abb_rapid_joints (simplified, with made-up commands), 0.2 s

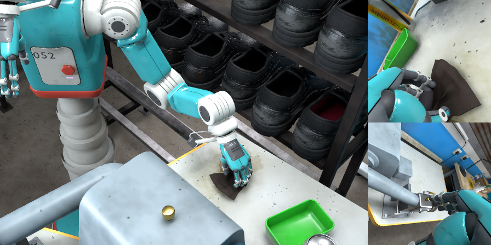R joints 139 9 -85 82 -86 96 -107, 345 34 1107, 0 0 -100, 100 0 0, 63, tips 10 -8 81, 14 69 82, 3 70 83, -8 70 80, -19 69 68. L joints 5 20 42 109 19 -81 0, 284 394 770, 2 1 -100, -83 -56 -2, 27, tips 10 -13 82, 14 -50 83, 3 -50 82, -8 -45 80, -18 -46 72. Torso joints 279. Camera 868 286 1550, -69 0 -72, 0 100 1
T_ROB_R: MoveAbsJ [138.8,9.3,-84.9,81.7,-86.3,96.5,-107.2], v10, fine, tool0;
T_ROB_R: g_MoveTo 63.4;
T_ROB_R: Set_thumb [9.8,-7.6,81.3];
T_ROB_R: Set_index [13.9,69.4,82.1];
T_ROB_R: Set_middle [2.6,69.8,82.7];
T_ROB_R: Set_ring [-8.3,70.1,80.3];
T_ROB_R: Set_little [-18.6,68.6,67.6];
T_ROB_L: MoveAbsJ [4.7,20.1,42.4,108.8,18.8,-81.2,-0.1], v10, fine, tool0;
T_ROB_L: g_MoveTo 27.0;
T_ROB_L: Set_thumb [9.7,-13.3,81.5];
T_ROB_L: Set_index [13.7,-50.5,82.8];
T_ROB_L: Set_middle [2.7,-49.9,82.1];
T_ROB_L: Set_ring [-8.1,-44.9,80.3];
T_ROB_L: Set_little [-18.4,-46.1,71.8];
Set_torso [279.4];

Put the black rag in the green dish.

T_ROB_L: MoveAbsJ [3.1,16.9,40.7,114.0,16.4,-82.7,2.1], v150, fine, tool0;
T_ROB_L: g_MoveTo 27.5;
T_ROB_L: Set_thumb [10.1,-12.3,81.6];
T_ROB_L: Set_middle [2.8,-49.9,82.3];
T_ROB_L: Set_little [-18.4,-46.0,71.8];
